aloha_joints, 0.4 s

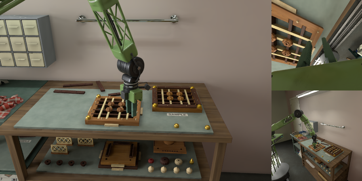R joints 4 59 97 0 24 5, 904 -54 70, 0 0 -100, -16 -99 0, 32. Torso joints 816. Base. Camera 274 -727 625, 63 65 -42, 71 -70 -1
[0.065, 1.029, 1.688, 0.006, 0.427, 0.086, 0.31, 0.816, 0.000, 0.000, 0.000]

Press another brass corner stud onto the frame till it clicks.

[0.143, 1.087, 1.491, 0.002, 0.561, 0.013, 0.31, 0.816, 0.000, 0.000, 0.000]
